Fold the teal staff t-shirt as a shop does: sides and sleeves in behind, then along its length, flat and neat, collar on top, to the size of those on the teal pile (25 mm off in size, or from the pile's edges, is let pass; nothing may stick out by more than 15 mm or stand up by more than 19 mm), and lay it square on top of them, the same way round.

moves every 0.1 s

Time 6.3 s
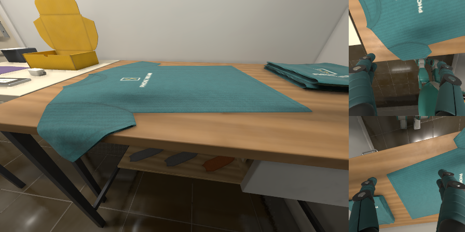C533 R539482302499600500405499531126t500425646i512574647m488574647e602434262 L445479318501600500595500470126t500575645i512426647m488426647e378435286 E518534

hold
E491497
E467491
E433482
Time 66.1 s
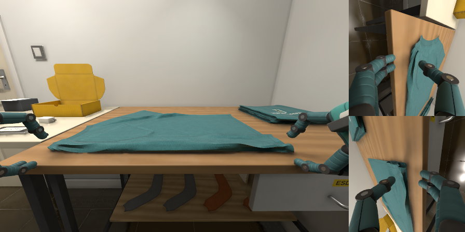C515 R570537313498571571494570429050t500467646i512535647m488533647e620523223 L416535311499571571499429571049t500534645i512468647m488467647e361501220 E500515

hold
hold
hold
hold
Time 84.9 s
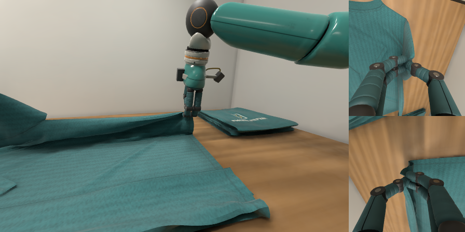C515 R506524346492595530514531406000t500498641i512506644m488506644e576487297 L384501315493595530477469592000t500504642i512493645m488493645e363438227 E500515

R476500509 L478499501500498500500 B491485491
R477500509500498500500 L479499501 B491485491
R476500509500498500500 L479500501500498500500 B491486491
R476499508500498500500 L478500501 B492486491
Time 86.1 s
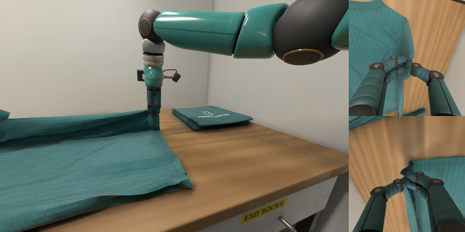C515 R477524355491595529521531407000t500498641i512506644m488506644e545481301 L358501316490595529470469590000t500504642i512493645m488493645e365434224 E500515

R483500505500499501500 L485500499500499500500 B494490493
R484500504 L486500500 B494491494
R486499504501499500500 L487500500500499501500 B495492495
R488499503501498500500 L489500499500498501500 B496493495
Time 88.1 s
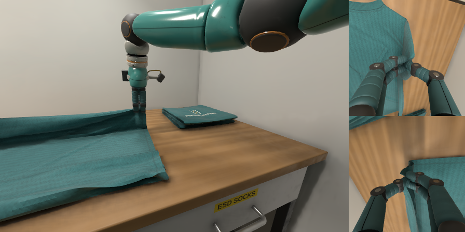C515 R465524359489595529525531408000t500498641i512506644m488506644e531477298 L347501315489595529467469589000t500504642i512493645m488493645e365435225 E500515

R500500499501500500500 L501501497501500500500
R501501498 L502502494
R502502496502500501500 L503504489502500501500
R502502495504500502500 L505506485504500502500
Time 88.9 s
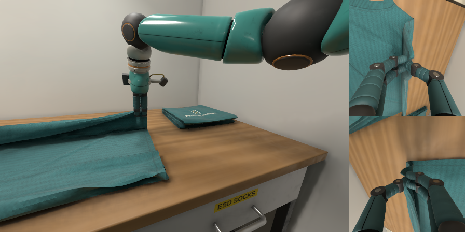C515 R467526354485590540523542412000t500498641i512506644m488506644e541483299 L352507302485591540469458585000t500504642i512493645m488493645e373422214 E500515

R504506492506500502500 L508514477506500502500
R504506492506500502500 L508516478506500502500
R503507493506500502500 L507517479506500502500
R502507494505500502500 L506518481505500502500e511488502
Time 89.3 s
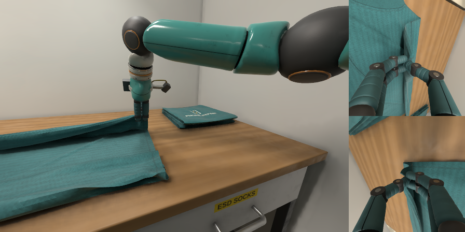C515 R468529351482586548521551417000t500498641i512506644m488506644e548488299 L355514293482586548470449581000t500504642i512493645m488493645e379415210 E500515

R502507495504500502500 L505516485505500502500e508492506
R501506496504500501500 L505515487504500500500e500501498
R502506496504500501500 L506516488503500500500e487516482
R501506496504500501500 L505517489504500501500e479528470
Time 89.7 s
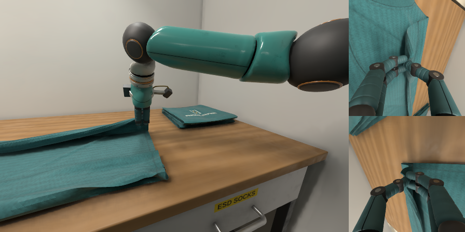C515 R469531349480582553520556420000t500498641i512506644m488506644e551491298 L357521287481583553471444578000t500504642i512493645m488493645e379416208 E500515

R501508496504500501500 L504518490504500502500e479532470
R501509496504500502500 L504519490504501502500
R501508497504500502500 L504519491504501502500
R502507497503500501500 L504518491503500502500
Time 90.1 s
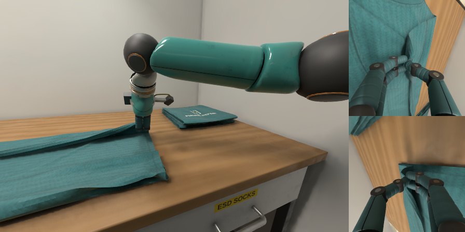C515 R469535348479579558519562423000t500498641i512506644m488506644e554495297 L359529283479579558473438574000t500504642i512493645m488493645e371430196 E500515

R501506498503500501500 L503516492503500501500
R501505498 L502511494502500501500
R501503499501500501500 L501507497501500501500
R500502500 L501504498
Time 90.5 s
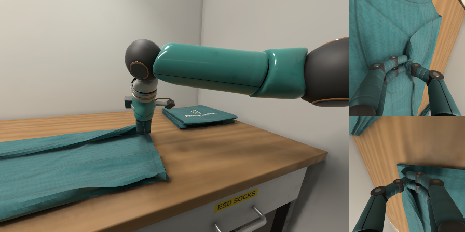C515 R470536347477577560518564425000t500498641i512506644m488506644e556497297 L359534281478577560474436572000t500504642i512493645m488493645e369437192 E500515

R500501500
hold
hold
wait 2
L500500500501500500500
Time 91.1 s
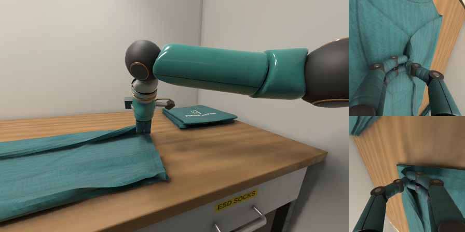C515 R469536347477577560518564425000t500498641i512506644m488506644e556497297 L360534281478577560474436572000t500504642i512493645m488493645e369437192 E500515

hold
hold
R500501499 L500501499
R501502498 L501502498
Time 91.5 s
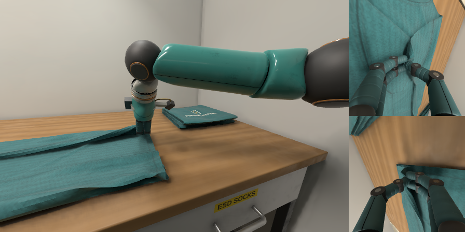C515 R470537347477577560518564425000t500498641i512506644m488506644e556497297 L360534281478576561474436572000t500504642i512493645m488493645e369438191 E500515

R501504496 L501503497
R502505495 L502504495
R502505494 L502505495
R502505495 L501505495
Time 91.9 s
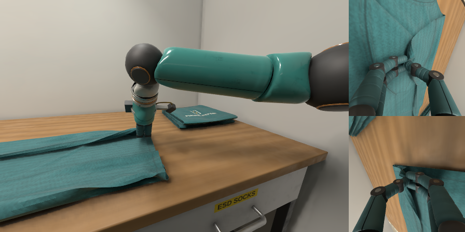C515 R470539345477577560518564425000t500498641i512506644m488506644e557498296 L360536279478576561474435572000t500504642i512493645m488493645e369439190 E500515

R502504496 L501504496
R501503497 L501503497
Rt500515491i500485493m500486494 Lt500484490i500515493m500516492
R500500499t500505498i500493498m500494498 L500500499t500494497i500507497m500507497
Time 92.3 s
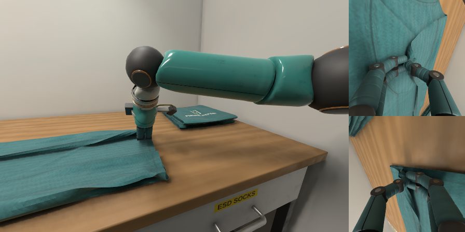C515 R471540344477577560518564425000t500498641i512506645m488506644e557499296 L361537278478576561474435572000t500504642i512493645m488493645e369440189 E500515

R500499499t500488503i500507501m500507501 L500499499t500510502i500494501m500494500
R500498500t500487504i500508502m500508502 L500498499t500512504i500493502m500493502
R500498500t500481504i500514501m500514502 Lt500518504i500487502m500487501
R501498499t500490503i500507502m500507502 L500498500t500509502i500493501m500493501
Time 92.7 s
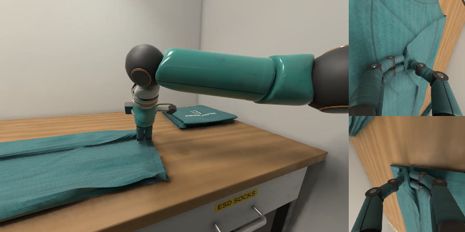C515 R471539343477577560518564425015t500483645i512515646m488516646e558499296 L361536277478576561474436572015t500517645i512484646m488485646e369440188 E500515

R501498499t500491501i500508501m500508501 L500498500t500508500i500492500m500492500
Rt500499500i500501500m500501500 L501498499t500501500i500499500m500498500
R500498499t500495500i500506500m500506500 L501498499t500505500i500494500m500494500
R500498499t500499500i500501500m500501500 Lt500501500i500498500m500498500
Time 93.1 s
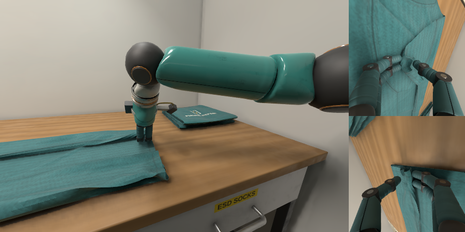C515 R471538343477577560518564425026t500478646i512520647m488521647e558499296 L361536277478576561474436572025t500522645i512479646m488479646e370439188 E500515

R500498499t500494500i500507500m500507500 L500499499t500506500i500493500m500494500
Rm500505500 L500498499
R501498499 L501498499i500496500
R501498498 L501498498m500498500
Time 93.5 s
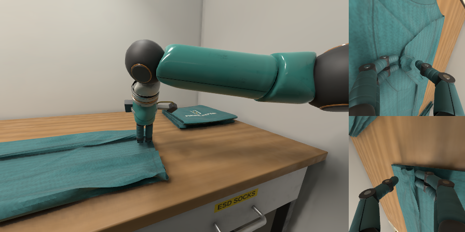C515 R471537342477577560518564425036t500473646i512526647m488526647e558499296 L361535277478576561474436572035t500527645i512474646m488475646e370438187 E500515

R502497495501500500500 L502497495
R503496493 L503496493
R503496491 L503495491e507491496
R503495490 L503495490e508487498
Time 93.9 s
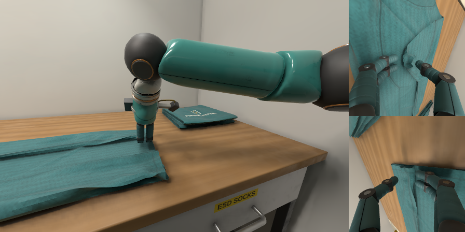C515 R472536339477576561518564426036t500473646i512526647m488526647e559499296 L362533273478576561474436572036t500527645i512474646m488474646e373436185 E500515

R504494490 L503496492
R504494490
R503496492
hold
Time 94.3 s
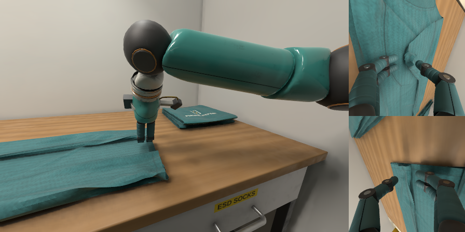C515 R474533335477576561518564426036t500473646i512526647m488526647e561498296 L363532272478576561474436572036t500527645i512474646m488474646e374434184 E500515

hold
Rt500502500i500499500m500499500 L500500500499500500500t500499500
R499499499499501500500t500510500i500490500m500490500 L500499500499501500500t500491500i500509500m500509500
R499498498498502500500t500504499i500497499m500497499 L499498501498502501500t500497500i500502500m500502500
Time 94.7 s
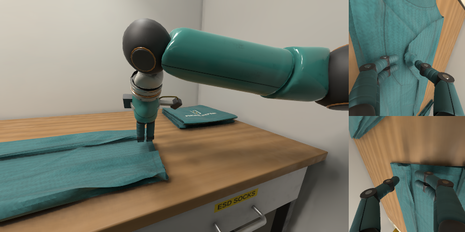C515 R474533335478577560517564425028t500477646i512522647m488522647e561498296 L363532272478577560475436573029t500523646i512477647m488477647e375433185 E500515

R499496497497504501500t500514496i500489497m500489497 L498496502497504502500t500488496i500510497m500510497
R500495496495506502500t500505500i500494500m500494500 L498495503496506502500t500495500i500505500m500505500e502488511
R500493495494507502500i500497501m500497501 L498494505495508502500i500504501m500504501e503485514
R499492494493509503500i500498501m500498501 L497493506494509503500t500499502i500502502m500502502e505481519
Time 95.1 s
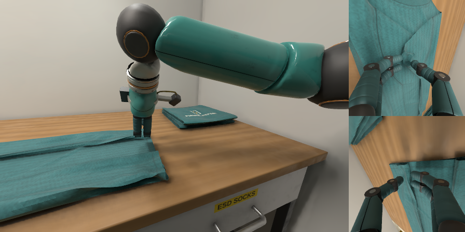C515 R474531333481581556508558419015t500484645i512516647m488516647e558498296 L362530274481580556484441579017t500517645i512483647m488483647e375427190 E500515

R498492492492510503500t500509497i500493498m500493498 L497493506493510504500t500497499i500503499m500503499e507478524
R498492492492510503500t500501500i500499500m500499500 L497492505492511504500t500486494i500511496m500511496e509476528
R498493491492510503500t500499500 L498492505492511504500t500500501i500501500m500501500e512475532
R499494491492510503500 L498493506493511504500t500503502i500499501e515475536
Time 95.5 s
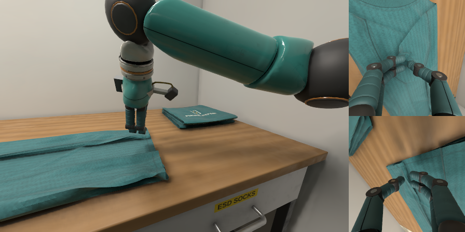C515 R473528329485586548492547412011t500486645i512514646m488514646e554497297 L361526276485586549501450587005t500511644i512488645m488488645e379417202 E500515

R498494490492510503500 L498495505493511504500e515479536
R498494491492510503500 L499498503495507503500e510488523
R499497494495506502500
L500500500e499501498
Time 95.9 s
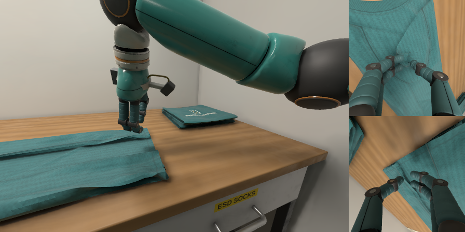C515 R472526326487590541481539410013t500484645i512515647m488515646e550498296 L361526277486588546510455589013t500516646i512485646m488485647e384411213 E500515

Le498502495
Le497503494
Le497503494
Le496504492
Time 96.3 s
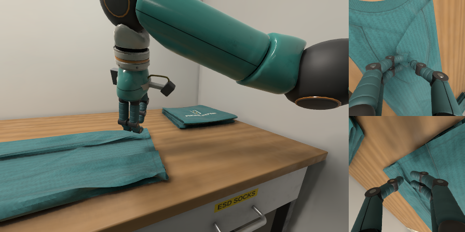C515 R473526326487590542481539410014t500484645i512515647m488515646e550498296 L361526277486588546510455589013t500516646i512485646m488485647e383412210 E500515

Le495506489
Le493509486
R499499497498503501500e499497501 L500499501498503501500e495507491
R498498493495507502500e498492503 L499498503495508502500e498503498
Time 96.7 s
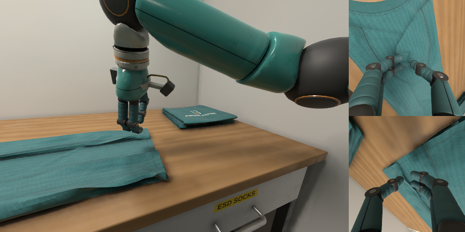C515 R472526325488591540478537410014t500484645i512515647m488515646e550497296 L361525277487589544513457589013t500516646i512485646m488485647e380415206 E500515

R498498490493509503500e498489504 L499497504493510504500
R499498489492510503500e499489503 L499497504492511504500
R498498489492511503500e498489503 L499498503492512504500
R498500488493512502500e496489503 L499499503493512503500
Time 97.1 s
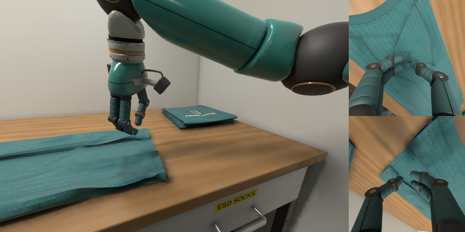C515 R471525320489594531462525411014t500484645i512515647m488515647e549492298 L361524279488593536531469590013t500516646i512485646m488485647e378417205 E500515

R497500487494513501500e494488503 L499500502493512503500
R497500487494514501500e493488503 L499499503493513502500
R497501487494514500500e493489502 L500500502494514501500
R497501486494513500500e493489502 L500501502494515500500
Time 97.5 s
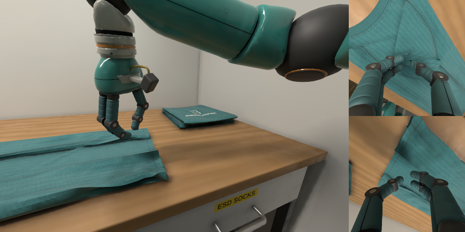C515 R470525314494597525444517419014t500484645i512515647m488515647e547488299 L360524279492595529549478584013t500516646i512485646m488485647e375421205 E500515

R496501485494513501500e494489502 L501501502494515500500
R497503485494514501500e495490501 L501502502494515500500
R497503485494514500500e494489501 L500502503494514501500
R496503485494513501500e494490501 L501503502494514501500
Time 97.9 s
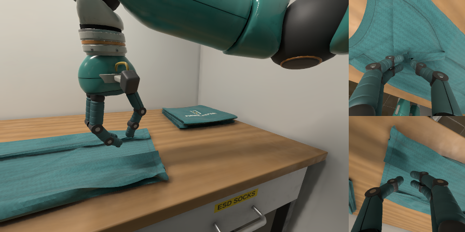C515 R469527307498599517428510431014t500484645i512515647m488515647e544483300 L361525280497598521567486573013t500516646i512485646m488485647e372425207 E500515

R495505484494513501500e495491501 L501504502493515500500
R496504483494513500500e495491501 L501503502494514500500
R496505483494514500500e495495500 L501504502494514501500
R496505483495513501500 L502504502494514501500
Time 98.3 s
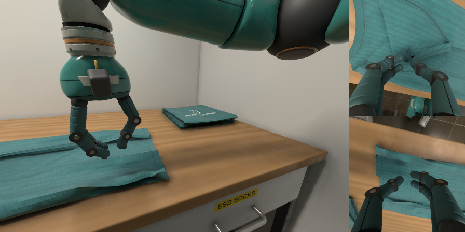C515 R467528300500600509415504447014t500484645i512515647m488515647e542479300 L362527281500599511581493558013t500516646i512485646m488485647e369429210 E500515

R496505484495512501500 L502505502494513500500
R497506485495511500500 L502506501495512500500
R497506487496510500500 L501505501496510500500
R497505489497508501500e498502499 L502504501496508500500
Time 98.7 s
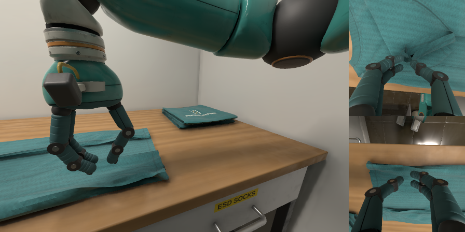C515 R466531293500600502408501461014t500484645i512515647m488515647e540483299 L362529281502600504590497544013t500516646i512485646m488485647e367432214 E500515

R498504492497506501500e499496500 L501503501497506501500
R499502496498504500500e500493501 L501502501498504501500
R499504498499502500500e500496501 L500503500499502500500
R499506499 L500506499
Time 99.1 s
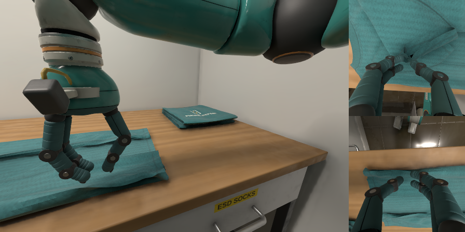C515 R465533291500600500406499466014t500484645i512515647m488515647e539481299 L363531281501600501592498539013t500516646i512485646m488485647e365434216 E500515

R500508500 L500509499
R501511500 L500511500
R500512500 L500512500
R500512500 L500512500
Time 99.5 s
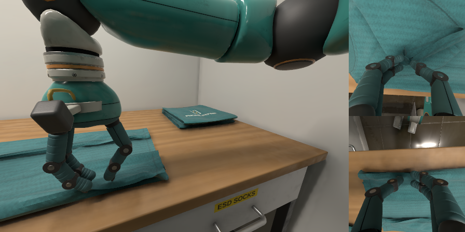C515 R465537291500600500406499465014t500484645i512515647m488515647e540483299 L363535281501600501592498539013t500516646i512485646m488485647e365435218 E500515

R500511500 L500511500
R500510500 L500510500
R500508500 L500507500
R500505500 L500505500
